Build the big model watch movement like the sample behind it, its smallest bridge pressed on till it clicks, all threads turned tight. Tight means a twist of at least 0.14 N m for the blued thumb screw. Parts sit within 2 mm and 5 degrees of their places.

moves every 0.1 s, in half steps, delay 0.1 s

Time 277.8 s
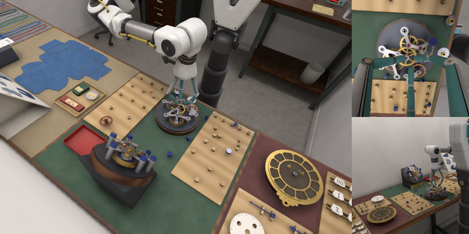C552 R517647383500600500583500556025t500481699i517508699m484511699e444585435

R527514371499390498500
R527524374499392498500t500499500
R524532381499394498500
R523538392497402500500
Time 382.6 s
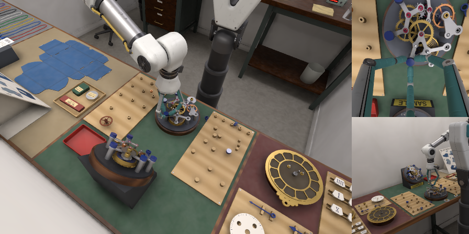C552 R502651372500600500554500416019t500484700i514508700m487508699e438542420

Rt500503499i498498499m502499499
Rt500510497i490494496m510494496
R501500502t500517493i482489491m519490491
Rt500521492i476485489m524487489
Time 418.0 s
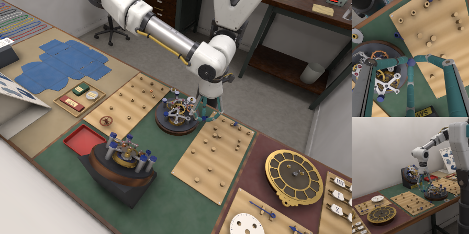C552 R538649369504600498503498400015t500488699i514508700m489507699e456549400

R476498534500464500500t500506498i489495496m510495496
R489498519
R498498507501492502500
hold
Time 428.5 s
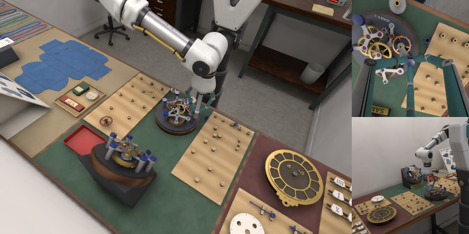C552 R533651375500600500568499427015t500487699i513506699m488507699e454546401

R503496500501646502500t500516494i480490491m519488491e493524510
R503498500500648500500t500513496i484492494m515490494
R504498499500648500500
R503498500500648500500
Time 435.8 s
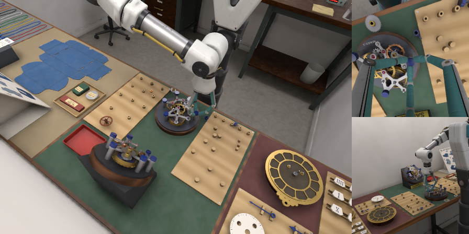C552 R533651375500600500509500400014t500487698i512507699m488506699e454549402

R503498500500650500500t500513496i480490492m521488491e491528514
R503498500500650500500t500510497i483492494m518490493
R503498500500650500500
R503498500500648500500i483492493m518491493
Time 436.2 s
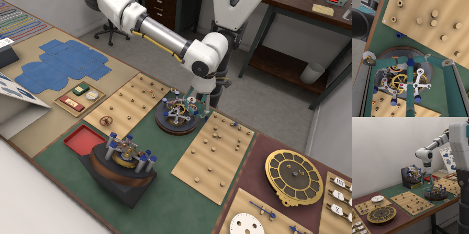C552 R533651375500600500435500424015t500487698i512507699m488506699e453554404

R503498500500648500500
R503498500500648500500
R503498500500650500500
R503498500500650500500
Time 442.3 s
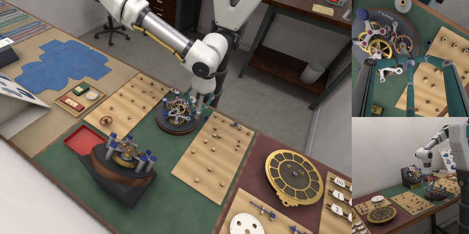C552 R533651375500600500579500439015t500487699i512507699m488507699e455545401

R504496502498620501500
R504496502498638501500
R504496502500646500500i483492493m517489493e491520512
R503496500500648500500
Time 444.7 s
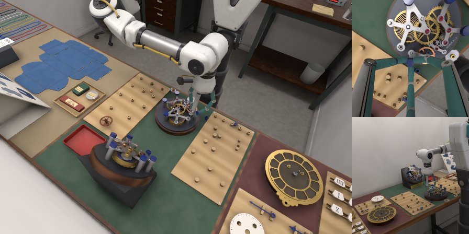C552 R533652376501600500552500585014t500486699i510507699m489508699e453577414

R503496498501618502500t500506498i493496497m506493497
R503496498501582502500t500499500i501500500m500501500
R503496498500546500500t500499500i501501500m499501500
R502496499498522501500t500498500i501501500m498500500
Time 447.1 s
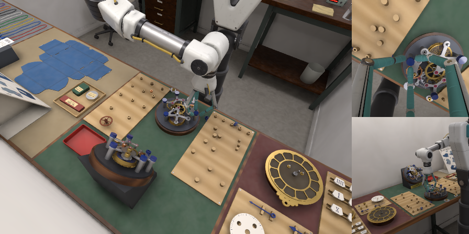C552 R533650375500600500407500536025t500481699i516509699m484510700e452563408

R503498500500352500500
R503498500500352500500
R503498500500352500500
R503498500500352500500
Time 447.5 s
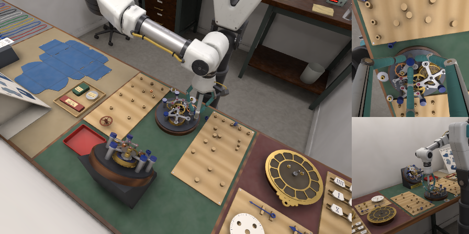C552 R533650375500600500409500458025t500481699i516509699m484510700e452558406

R503498500500352500500
R503500500500350500500
R503500500500350500500
R504500502500350500500
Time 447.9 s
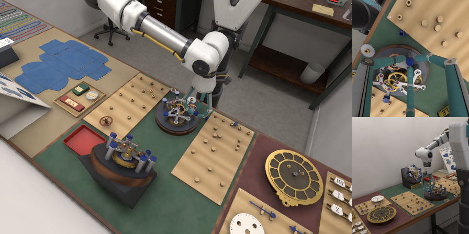C552 R533651375500600500467500406025t500481699i516509699m484510700e453553404

R503500500500352500500
R501500502500352500500e509466488
R503500500500356500500t500502500i498499500m502499500
R501500502500382500500t500505500i496498500m505497500
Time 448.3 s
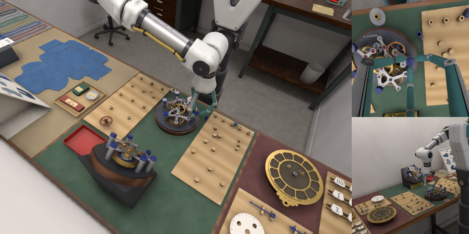C552 R533651375500600500544500410025t500481699i516509699m484510700e454548402

R503500500500418500500
R501502502500454500500t500505500i496498500m505497500
R503500500500478500500t500499500i496497500m501500500
Rt500506498i492495497m509495496
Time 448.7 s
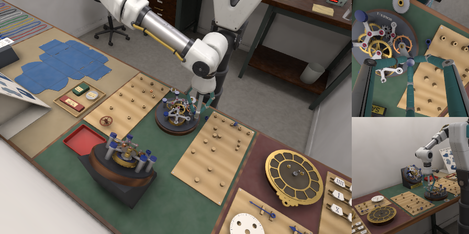C552 R533651375500600500579500438017t500485700i513508700m487507700e455545401

Rt500514495i484490493m518490492
Rt500515495i484490493m519489492
Rm517490493
R504498502500504500500
R504498502500540500500
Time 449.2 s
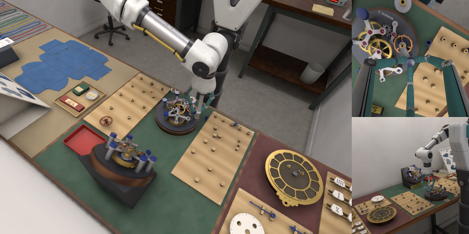C552 R533651375501600500580500440015t500486699i512507699m488507699e455545401

R504498502501584502500
R503498500501620502500
R503498500501638502500
R503498500498644501500t500514495i483490492m518488492
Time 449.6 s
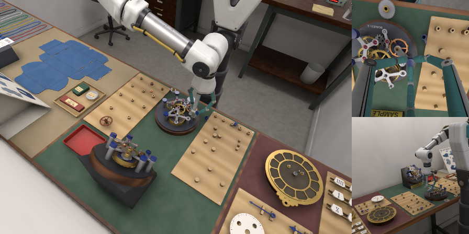C552 R533651375500600501548500412015t500486699i512507699m489507699e455547401

R504498502498648501500t500513495i484491493m516488493
R504498502500650500500
R503498500500650500500
R503498500500648500500
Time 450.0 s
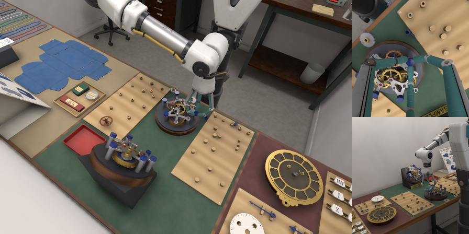C552 R533651375500600500472500404015t500486699i512507699m488507699e453551403

R503498500500648500500
R503498500500648500500
R503498500500650500500
R504498502500650500500e495532516
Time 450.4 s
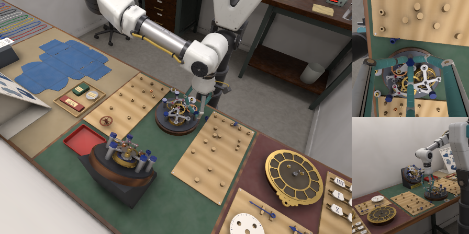C552 R533651375500600500412500453015t500486699i512507699m489507699e452557405

R504498502500650500500
R503498500500648500500
R503498500500648500500
R503498500500648500500i482491492m516486492
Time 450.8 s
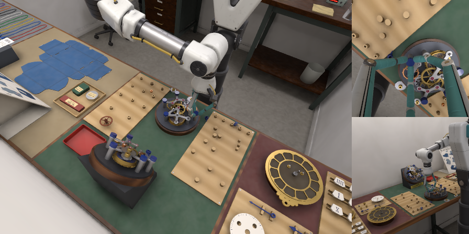C552 R533651375501600500405501531015t500486699i512507699m489507699e452562408

R503498500501650502500t500512496i483492493m515487493
R503498500501650502500
R503498500501650502500
R504496502498648501500
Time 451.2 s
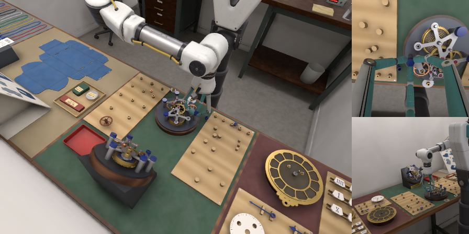C552 R533651375500600500456500590015t500486699i511507699m488507699e452569410

R504496502498648501500
R503496500498648501500e503538520
R503498500500650500500
R504498499500650500500
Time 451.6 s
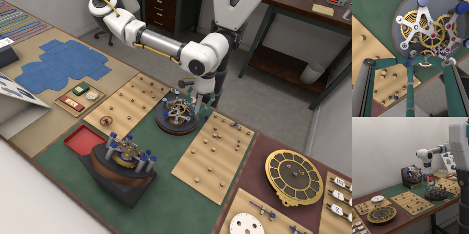C552 R533651375500600500534500594015t500486699i511507699m488507699e453576414

R503496500500646500500t500510497i487493495m513490495
R503498500500618500500t500504499i495497498m505496498
R503498500500582500500t500499500i500501500m499500500
R503498500500546500500t500499500i501501500
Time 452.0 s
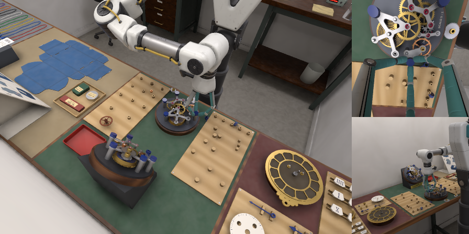C552 R533651375500600500588500547016t500486699i513507699m488508700e455583417

Rt500498500i501501500m498500500
Rt500498500i501502500m498500500
Rt500498500i501502500m498501500
Rt500499500
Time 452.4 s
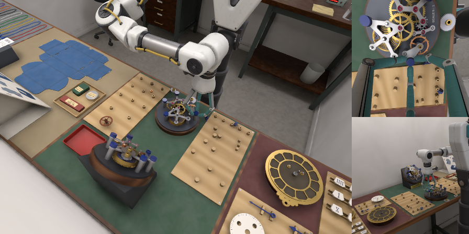C552 R533651375500600500594500535021t500483699i514509699m485508700e455585418

Ri502501500m498501500
R503498500500496500500t500499500
R503498500500460500500
R503496500501418502500
R503496500500382503500t500499500
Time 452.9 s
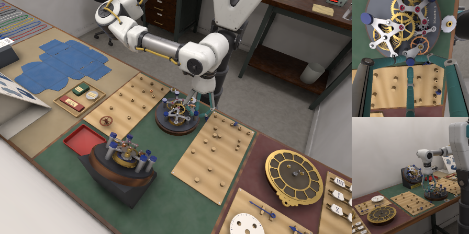C552 R533651375501600500590500543025t500481699i516510699m484509700e455584418

R503494500498364501500
R503496500500358500500
R502496503500356500500
R501496502500356500500
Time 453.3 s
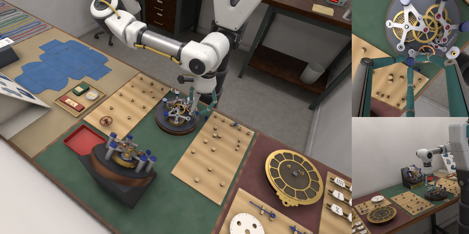C552 R533651375500600500540500592026t500481699i516510699m483509700e454578414

R503496500500354500500
R503496500500354500500e491450482
R503498500500354500500
R501500502500354500500
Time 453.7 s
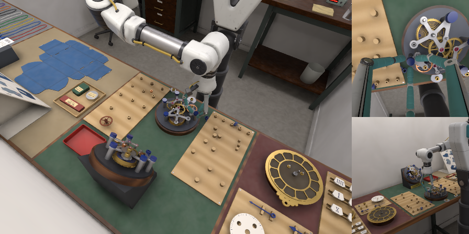C552 R533651375500600500464500593026t500481699i516510699m483509700e452571411

R501500502500356500500
R503500500500356500500
R503500500500358500500t500501500i498498500m503499500
R503502500500384500500t500504500i496497500m505497500
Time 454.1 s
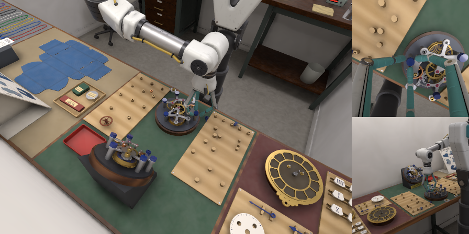C552 R533651375500600500409500541026t500481699i516510699m484509700e452564408

R503502500500418500500
R504500502500454500500t500504500i496498500m505497500
Rt500504500i499500500m501500499
Rt500504500
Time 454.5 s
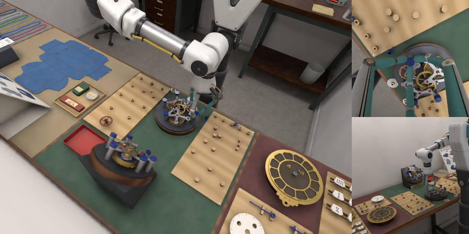C552 R533651375500600500400500498018t500485699i513508700m487507700e452561407

R503500500t500505498i491494496m510495496
Rt500511495i482488492m520489492
Rt500512495i481488492m521488492
R503498500500504500500t500513495i480488492m522489491
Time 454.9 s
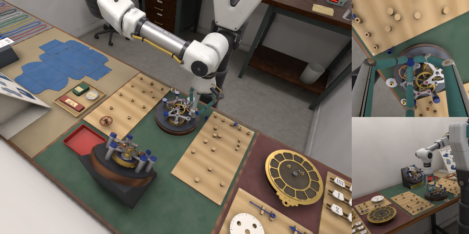C552 R533651375500600500400500496015t500487698i512507699m487506699e452560407

R503498500500538500500t500518493i475486488m527486488
R503498500500578500500t500519493i474485488m528486487
R503498500500610500500i473486488
R503498500500622500500t500518493
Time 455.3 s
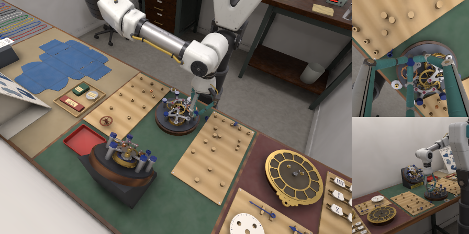C552 R533651375500600500402500518014t500487698i512506699m488506699e452562407

R503498500500596500500
R503498500500560500500
Ri471488487m527484487
hold
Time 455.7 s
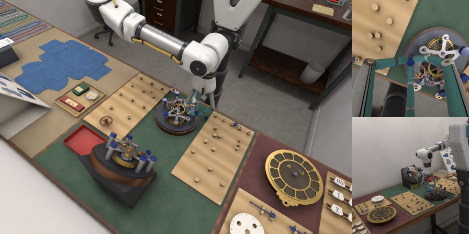C552 R533651375501600500422500562014t500487698i513505699m489507699e452566409

Rt500521492i467487485m529481485
Rt500524490i463485482m532478482
Rt500526489i460483480m536476480
R501498502500506500500m536477480
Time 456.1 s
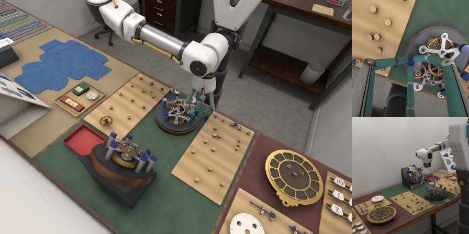C552 R533651375501600500423500564013t500488698i513506699m489507699e452567409

R501498502500514500500i460484480e498496501
R501498502500522500500
R503498500500524500500
R503498500500526500500
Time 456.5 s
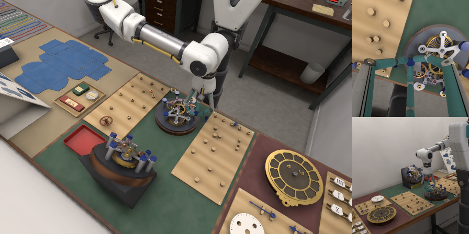C552 R533651375501600500428500569013t500488698i512506699m489507699e452566409

R501498502500526500500
R501498502500526500500i459485479m536477480
R501498502498524501500
R501498502498524501500
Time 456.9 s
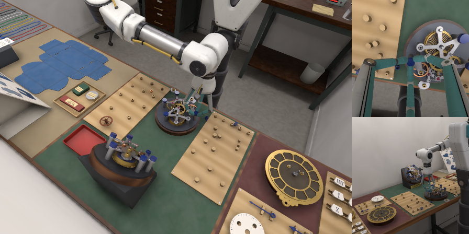C552 R533651375501600500438500579013t500488698i512506699m489507699e452567410

R501498502501524502500
R503498500501526502500
R503498500500526500500
R501498502500526500500i458486479m535476480
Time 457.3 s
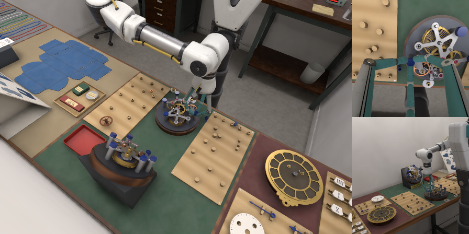C552 R533652375500600500449500586013t500488698i512506699m489507699e452568410

R501496502500526500500
R501498502500526500500
R501498502500526500500
R501498502500526500500i458487479
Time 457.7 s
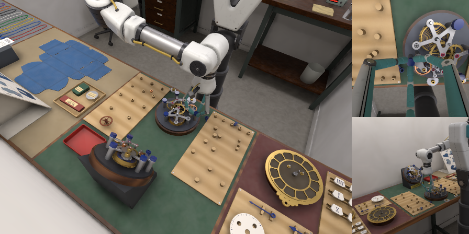C552 R533652375500600500461500592013t500488698i512506699m489507699e452569411

R501498502500524500500
R501498502500520500500
R501498502498516501500
R502496503498512501500
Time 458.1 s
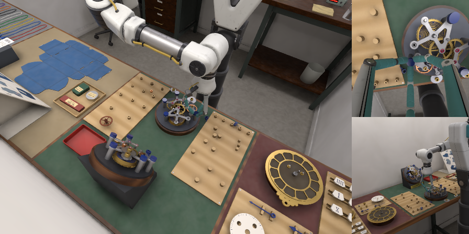C552 R533652375500600500473500596013t500488698i512506699m489507699e452571411

R501498502500510500500
R503498500500510500500i457488479m535475480
R501498502500510500500
R502498503500510500500
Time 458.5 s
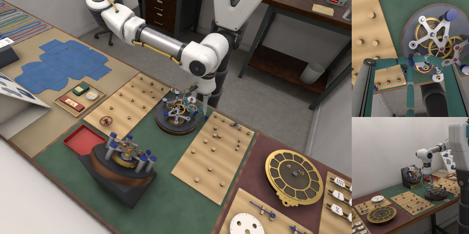C552 R533651375500600500478500598013t500488698i512506699m489507699e452571411

R502498503500510500500
R501498502500508500500i457489479
R503498500500500500500
hold
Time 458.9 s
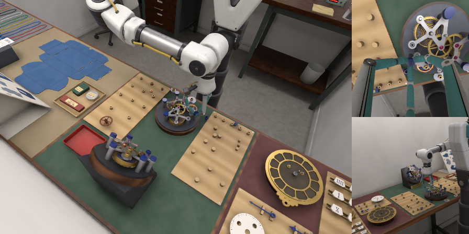C552 R533651375500600500482500598013t500488698i512506699m489507699e452572412

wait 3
Rt501524490i459487480m533476481
Rt500512496i480494493m517488493
Rt500499500i500500501m500500501
Ri501501500m499500500
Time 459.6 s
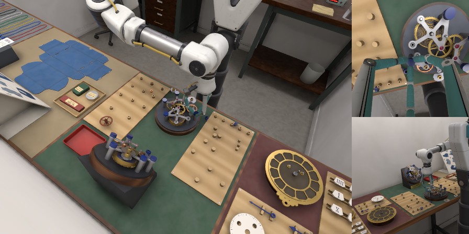C552 R533651375500600500481500598014t500488698i513507699m488507699e452571412

Rt500499500i501501500m499500500
Rt500499499i501502499m499500499
Rm499500499
Rt500499500
hold
R504486502
R507468502500498500500t500498501i502501501m497502501
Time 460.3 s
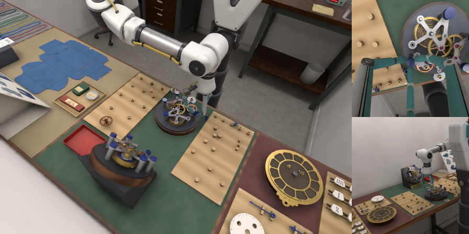C552 R533651375501600500481500598020t500484698i515509699m486508699e452572412

R528460501500490500500t500497501
R561468501500480500500t500497501
R597480501498468501500
R622492502498460501500
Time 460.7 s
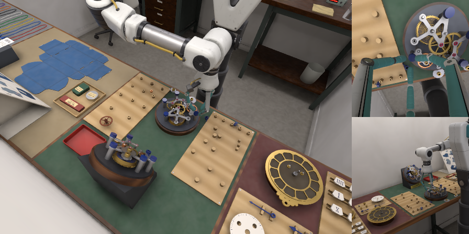C552 R536647375501600500477500597025t500482699i517510700m483510700e454570409

R635504502498454501500
R638516503500452500500
R631526503500454500500
R621534503500458500500t500499501
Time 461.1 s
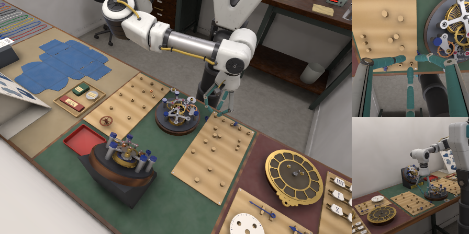C552 R555647375500600500456500590026t500481699i517510700m483510700e469571397

R601536503500464500500
R580534502500472500500
R554524501497480500500
hold
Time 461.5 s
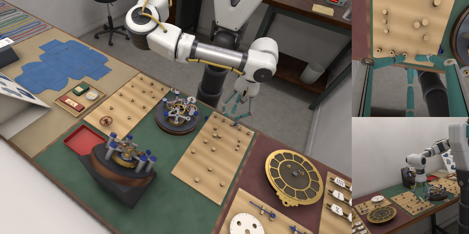C552 R572653375500600500438499578026t500480700i517510700m483510700e485574390

R514504502
R505500504500498500500
hold
hold
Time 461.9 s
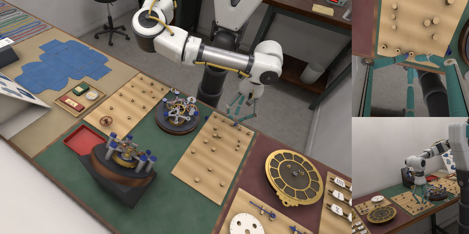C552 R576654375500600499434500575026t500480700i517510700m483510700e488575390

R502500499
R501510494
R499520488
R496528485
R497532482
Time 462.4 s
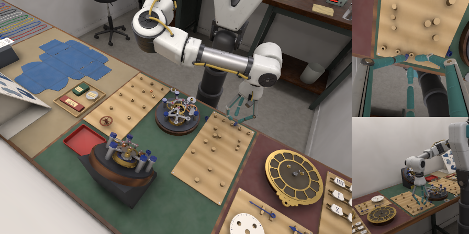C552 R575656374500600500434500575026t500480700i517510700m483510700e488576390

R497530487
R500526493
R500522497
R503516500
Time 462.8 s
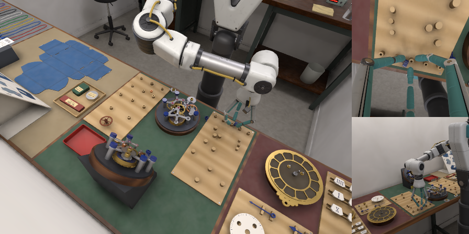C552 R574661372500600500434500575026t500480700i517510700m483510700e488577391

R504510499
R506504495
R510500493
R513496490
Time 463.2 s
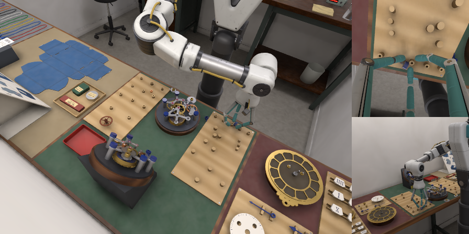C552 R575663372500600500434500575026t500480700i517510700m483510700e489578391

R513494490
R514492489
R513492487
R513492487
